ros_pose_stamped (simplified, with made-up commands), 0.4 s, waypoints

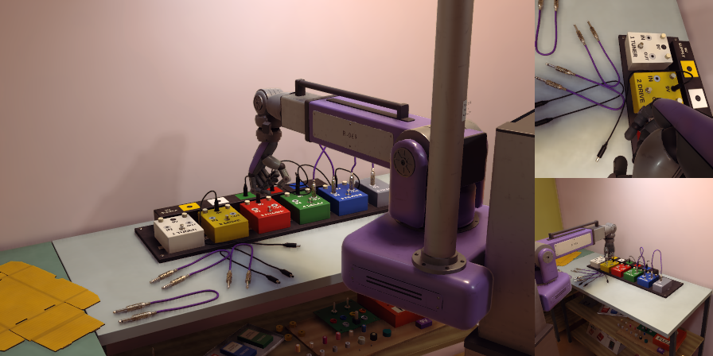R 554 -126 149, -58 -13 -80, 72 38 -58, 9, tips 17 28 104, 18 68 105, 7 37 87, -8 31 78, -19 33 71. Base. Camera -528 1167 797, 61 -71 -34, -76 -65 -2
pose: {position: {x: 0.5543, y: -0.1259, z: 0.1487}, orientation: {x: -0.508, y: -0.802, z: 0.223, w: 0.222}}
gripper: {position: 0.0094}
thumb: {thumb_x: 0.0173, thumb_y: 0.0277, thumb_z: 0.1041}
index: {index_x: 0.0176, index_y: 0.0677, index_z: 0.1053}
middle: {middle_x: 0.0066, middle_y: 0.0365, middle_z: 0.0870}
ring: {ring_x: -0.0084, ring_y: 0.0312, ring_z: 0.0781}
little: {little_x: -0.0185, little_y: 0.0325, little_z: 0.0707}
base: {forward: 0.0000, left: 0.0000, turn_left: 0.000}

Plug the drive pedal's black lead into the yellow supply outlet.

pose: {position: {x: 0.5496, y: -0.1263, z: 0.1129}, orientation: {x: -0.338, y: -0.912, z: 0.203, w: 0.111}}
gripper: {position: 0.0092}
thumb: {thumb_x: 0.0173, thumb_y: 0.0277, thumb_z: 0.1045}
index: {index_x: 0.0173, index_y: 0.0672, index_z: 0.1054}
middle: {middle_x: 0.0066, middle_y: 0.0365, middle_z: 0.0871}
ring: {ring_x: -0.0085, ring_y: 0.0314, ring_z: 0.0773}
little: {little_x: -0.0181, little_y: 0.0329, little_z: 0.0711}
base: {forward: -0.0002, left: 0.0001, turn_left: 0.000}
